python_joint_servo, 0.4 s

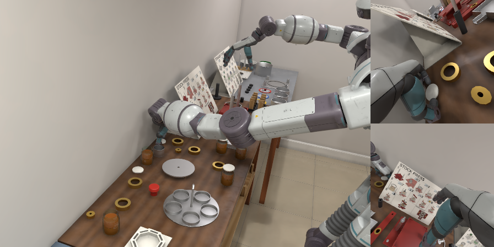R joints 91 89 -71 110 -104 59 -155, 619 -545 338, 0 0 -100, 100 0 0, 119, tips 21 -14 152, 30 130 154, 6 130 155. L joints 77 -1 -61 34 78 -53 -65, 886 -133 7, 17 3 -99, -16 99 0, 29, tips 24 -24 135, 25 -92 136, 8 -54 92. Torso joints 525. Base. Camera 307 1305 862, 27 -86 -43, -94 -33 7
right.servo_j([1.582, 1.560, -1.244, 1.925, -1.809, 1.024, -2.712])
right.gripper.move(0.119)
right.move_thumb(0.021, -0.014, 0.152)
right.move_index(0.030, 0.130, 0.154)
right.move_middle(0.006, 0.130, 0.155)
left.servo_j([1.348, -0.012, -1.057, 0.602, 1.367, -0.922, -1.134])
left.gripper.move(0.029)
left.move_thumb(0.024, -0.024, 0.135)
left.move_index(0.025, -0.092, 0.136)
left.move_middle(0.008, -0.054, 0.092)
torso.move(0.525)
base.move(0.000, 0.000, 0.000)

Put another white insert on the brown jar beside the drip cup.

left.servo_j([1.348, -0.012, -1.057, 0.600, 1.367, -0.921, -1.135])
left.gripper.move(0.022)
left.move_thumb(0.024, -0.029, 0.132)
left.move_index(0.025, -0.086, 0.134)
left.move_middle(0.008, -0.053, 0.088)
